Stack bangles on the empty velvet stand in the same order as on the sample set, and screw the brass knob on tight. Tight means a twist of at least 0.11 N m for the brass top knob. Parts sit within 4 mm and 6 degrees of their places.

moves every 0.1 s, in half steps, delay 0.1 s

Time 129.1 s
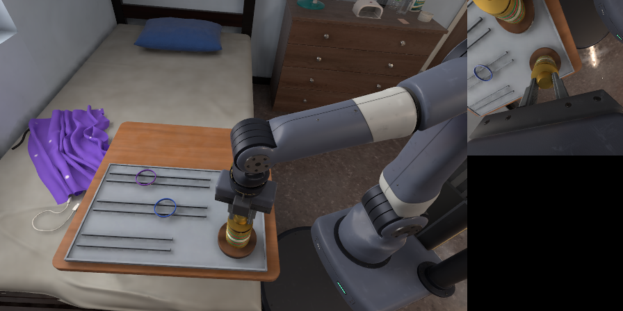C548 R512629320500600500589500455031e590539329

R502500501499610502500
R502500501500608500500
R502500501500610500500
R503500500500610500500
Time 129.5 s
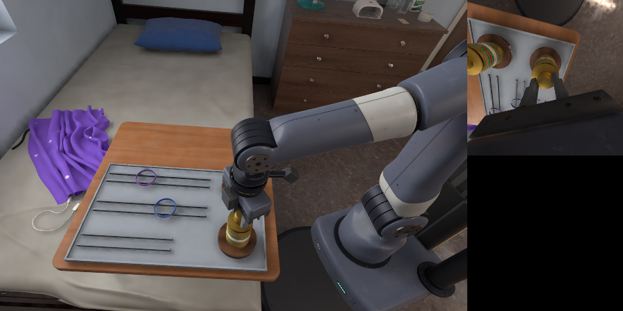C548 R512629320500600500527500404031e590539329

R503500500499610502500
R503500500499610502500
R503498500499610502500
R503498500499612502500
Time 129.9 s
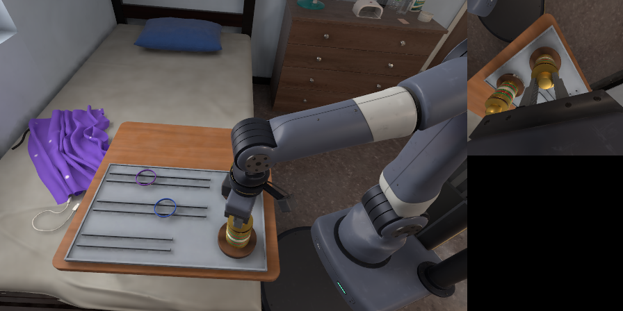C548 R512629320500600500447500415031e590539329

R501498498499610502500
R501498498499608502500
R501498498499610502500
R501498498499612502500
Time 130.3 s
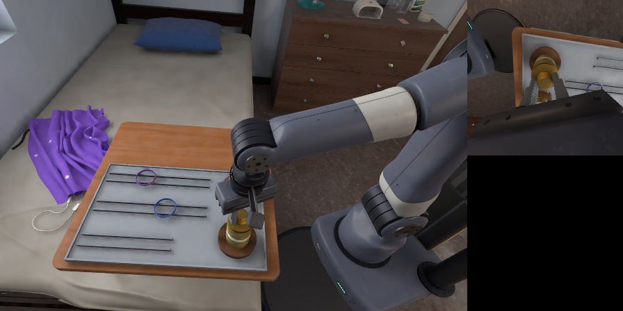C548 R512629320500600500402500482031e590539329

R501498498499610502500
R500498500500610503500
R500498500500610503500
R500498500500610503500
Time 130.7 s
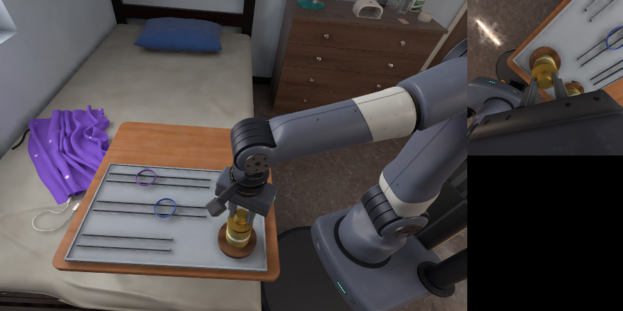C548 R512629320501600500420501560031e590539329

R500498500500604503500
R500498500500564503500
hold
R500498500502504501500
